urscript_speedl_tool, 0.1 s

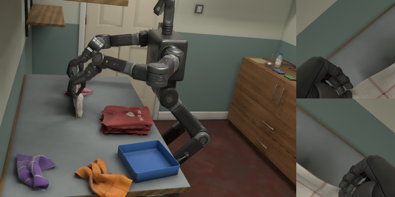R -328 654 1663, 0 100 -6, -96 -2 -29, 0, tips 16 45 121, 20 60 125, 4 59 125, -12 55 122, -28 58 109. L -273 653 1442, -2 100 4, 98 1 19, 0, tips 16 -46 121, 22 -58 125, 4 -57 123, -12 -54 121, -27 -56 109. Base. Camera 784, 5 40 92, 99 -13 0

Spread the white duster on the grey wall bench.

speedl(in_tool([-0.002, 0.048, 0.036, 0.04, -0.03, 0.04]), a=5) # right
rq_move(255) # right
set_thumb([0.000, 0.000, 0.000]) # right
set_index([0.000, 0.000, 0.000]) # right
set_middle([0.000, 0.000, 0.000]) # right
set_ring([0.000, 0.000, 0.000]) # right
set_little([0.000, 0.000, 0.000]) # right
speedl(in_tool([-0.003, -0.054, 0.041, 0.00, 0.05, 0.05]), a=5) # left
rq_move(255) # left
set_thumb([0.000, 0.000, 0.000]) # left
set_index([0.000, 0.000, 0.000]) # left
set_middle([0.000, 0.000, 0.000]) # left
set_ring([0.000, 0.000, 0.000]) # left
set_little([0.000, 0.000, 0.000]) # left
set_base([0.000, 0.000, 0.00])
